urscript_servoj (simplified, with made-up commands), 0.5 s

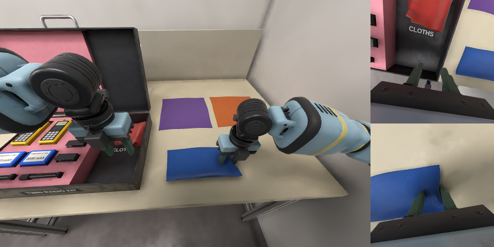R joints 111 42 -82 120 83 -92 72, 439 -155 13, 0 4 -100, 8 -100 -4, 40. L joints 130 48 -85 125 101 -96 82, 411 183 120, 1 0 -100, 6 -100 1, 46. Torso joints 339. Base. Head 0 45. Camera 217 0 422, 71 0 -71, 0 -100 0
right: servoj([1.9302, 0.7383, -1.4380, 2.0875, 1.4518, -1.6026, 1.2557])
right: rq_move(163)
left: servoj([2.2736, 0.8306, -1.4808, 2.1857, 1.7564, -1.6678, 1.4297])
left: rq_move(148)
set_torso([0.339])
set_base([0.000, 0.000, 0.0000])
set_head([-0.0002, 0.7867])

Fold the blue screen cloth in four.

right: servoj([1.9211, 0.7380, -1.4385, 2.0829, 1.4504, -1.5885, 1.2510])
right: rq_move(193)
left: servoj([2.2735, 0.8304, -1.4809, 2.1842, 1.7563, -1.6680, 1.4285])
set_base([0.000, 0.000, 0.0002])
